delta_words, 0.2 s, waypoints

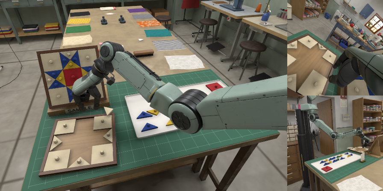R -231 501 543, 0 100 0, -99 0 -15, 18, tips 19 30 149, 21 81 153, 8 52 88, -14 49 79. Base. Camera 583, 0 63 78, 100 0 0

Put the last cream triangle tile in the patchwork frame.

R right 20 away 16 ccw 1 open 19t500488499i499515497m500500501r500500501
